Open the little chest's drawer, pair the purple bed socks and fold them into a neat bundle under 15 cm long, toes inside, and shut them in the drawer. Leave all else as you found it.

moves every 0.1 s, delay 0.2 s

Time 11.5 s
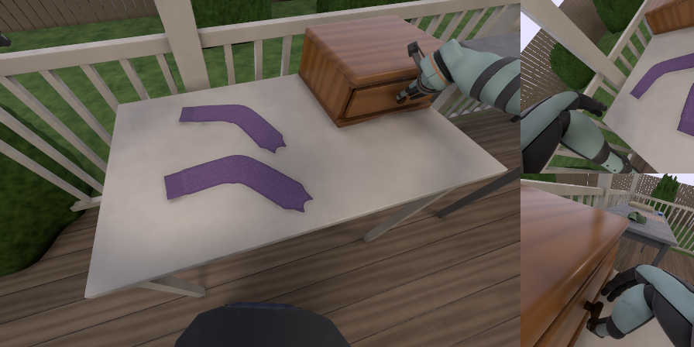C556 R608591382482586547596505527036t513515604i518563605m504564605e606540282 L415526310500600500496500400081t513510603i518411604m503410605e372518236 E502541

Rt500504500i500495500m500496500
R500499498t500504500i500495500m500496500
Ri500495500m500496500
Rt500503500i500495500m500496500
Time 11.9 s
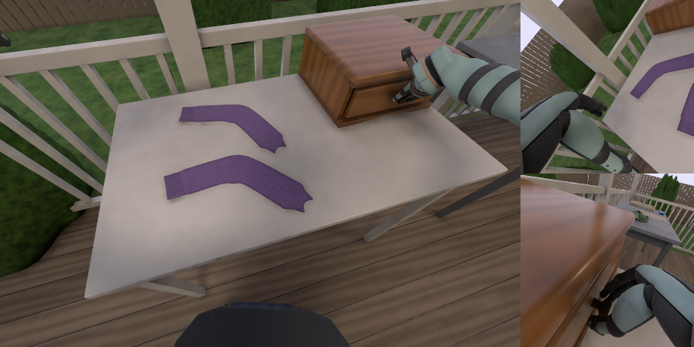C556 R608593383482586547596505527027t513519604i518558605m504559605e606541283 L415526310500600500496500400081t513510603i518411604m503410605e372518236 E502541

Rt500503500i500495500m500501500
Rt500504500i500495500m500501500
Rt500504500i500495500
Rt500504500i500500499
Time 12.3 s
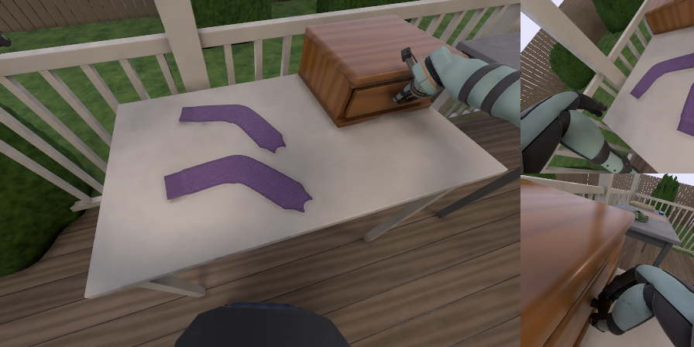C556 R608594383482586547596505527020t513523604i518552605m504558605e606541283 L415526310500600500496500400081t513510603i518411604m503410605e372518236 E502541

Rt500504499i500496498m500498499
Rt501513496i499489496m500495499
Rt502522491i499483493m500492497
Rt501523490i499482493m500491497
Ri499482493m500491497
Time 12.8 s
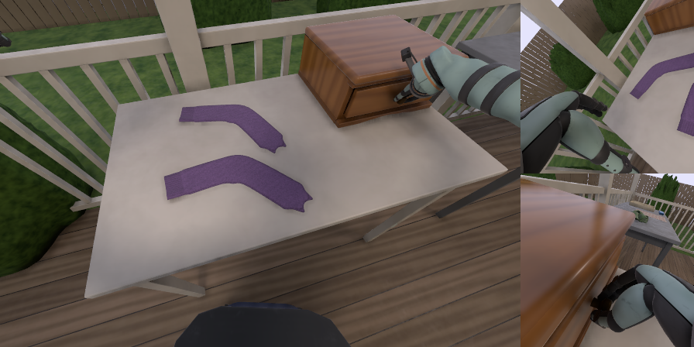C556 R608594383482586547596505527013t515528604i518550605m503557605e606541282 L415526310500600500496500400081t513510603i518411604m503410605e372518236 E502541

Rt498519492
hold
Rt496521490i494485493
hold
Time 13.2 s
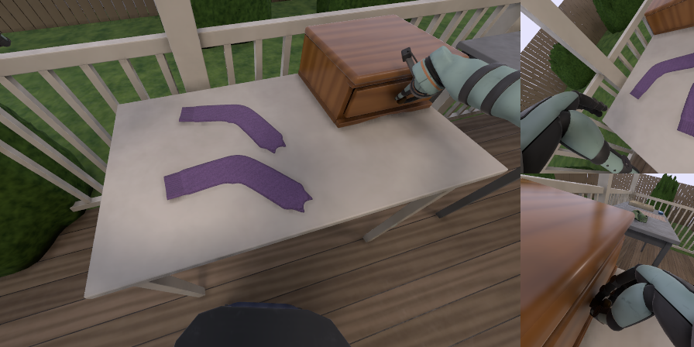C556 R608594383483586547596505526009t518529604i522546605m503554604e605541282 L415526310500600500496500400081t513510603i518411604m503410605e372518236 E502541

R500498493
R503499480
R507499467t498518492
R510499459
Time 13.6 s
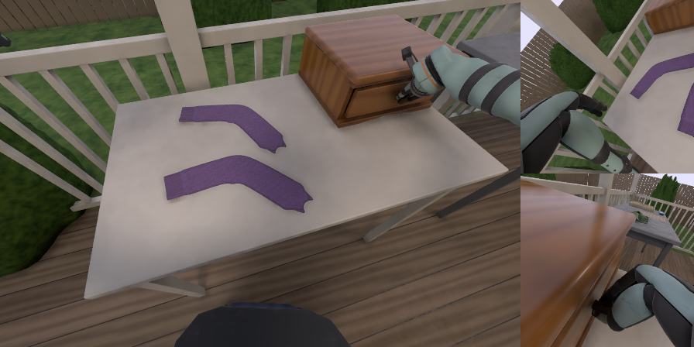C556 R609593381482586548596505527009t515531603i514549605m502555605e609540279 L415527310500600500496500400081t513510603i518411604m503410605e372518235 E502541

R511499455t497517492m502491496
R511499454t496517492i502482491
R511499453
R511498453
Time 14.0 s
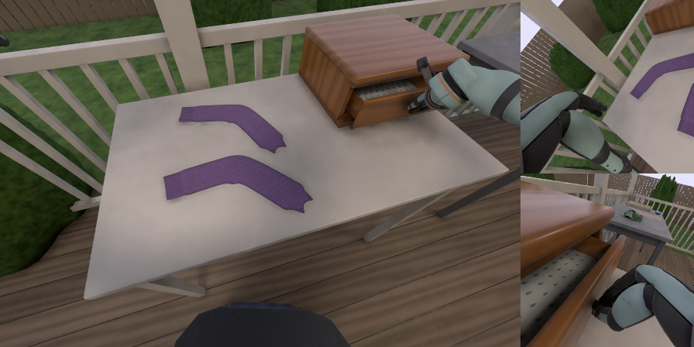C556 R613593364482586548596505527009t517531603i517549605m504556605e620536266 L415526310500600500496500400081t513510603i518411604m503410605e372518235 E502541

R511498453t491518492i495486494
R511500454
R510501458
R508502465t492514493i499486493m500489495
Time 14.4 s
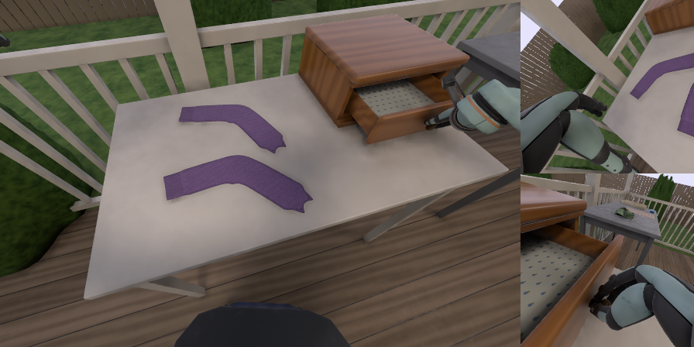C556 R618593349483586549596504527006t518533602i519546604m504556605e628531251 L415526310500600500496500400081t513510603i518411604m503410605e372518236 E502541

R505503476t497507497i501492497m500494498
Rt501500500i501500500m500499500
Rt499499500i499501500m500501500
Rt499498500i499502500m500501500
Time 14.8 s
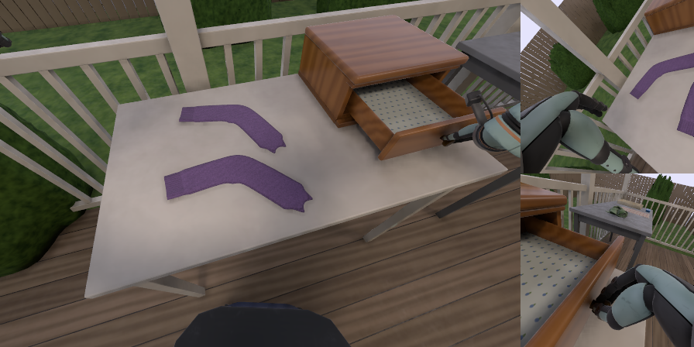C556 R621593338482586548596504527006t518533602i519546604m504557605e630529244 L415527310500600500496500400081t513510603i518411604m503410605e372518236 E502541

R500502496t498497500i499501499m500501499
Rt498497500i499501499m500502499
Rt496487502i499510500m500508500
Rt494481502i498516500m500512500
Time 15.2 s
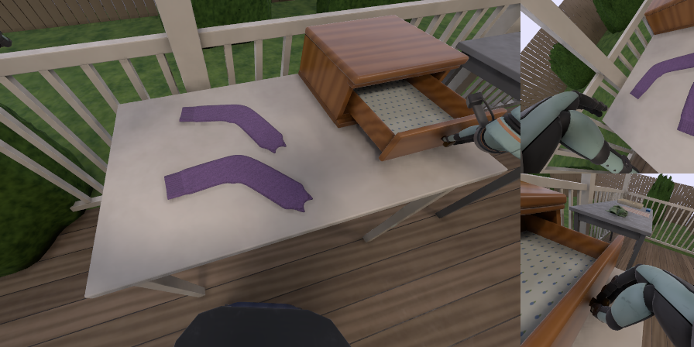C556 R620593338482586548596505527013t519530602i519551605m504560605e630529244 L415527310500600500496500400081t513510603i518411604m503410605e372518236 E502541

Rt493480501i498516499m500508500
Rt497490500i499508499m500501500
Rt499498500i500501500m500497500
R501493497t500502500i500497501m500496500 L500500501t500495501i500505501m500506500
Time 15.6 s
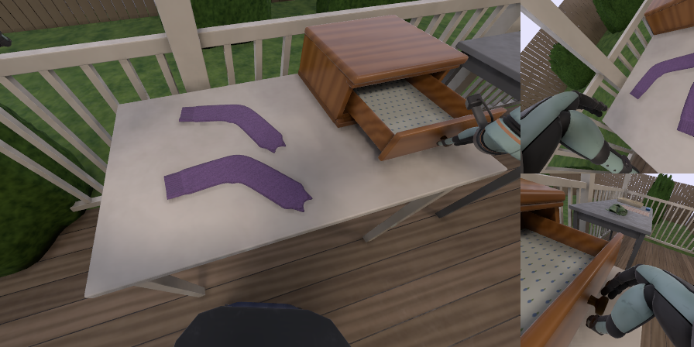C556 R620594338482586547596505527045t513512604i517568605m504570605e630529244 L415526310500600500496500400081t513510603i518411604m503410605e372518237 E502541

R503483491 L502501504t500489501i500511501m500511500
R504470488497500499500t500506500i500495500m500496500 L502501506t500489501i500512501m500512500
R503459489491500496500t500505500i500495500m500496500 L502501506t500488500i500511500m500512500
R494456495486496494500i500495500m500496500 L502502506t500489500i500511500m500512500
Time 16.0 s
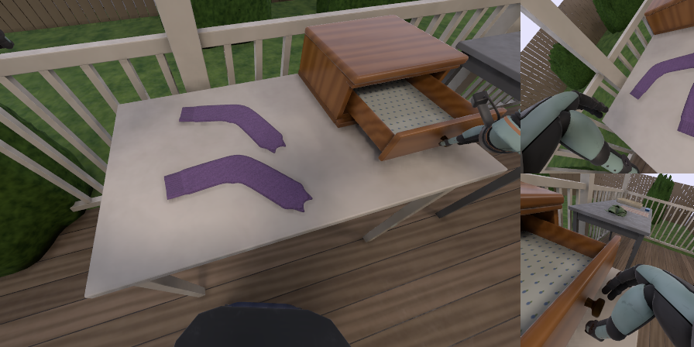C556 R621589335482587547596505527041t512512604i517566605m504566605e630527240 L416527312500600500496500400071t513503605i518419606m504418605e373517237 E502541

R481461502483491493500t500504500i500496500m499496500e492491520 L502503507t500489500i500511500m500512500
R465474508485486493500t501506500i500497500m500498500e489492529 L501503508t500488500i500511500m500512500
R451493512491480495500t500501500i500499500m500499500 L502502508t500497500i500504500m500501500
R444507513495477496500t500504500i500497500m500498500 L502502507t500492499i500505499m500502499
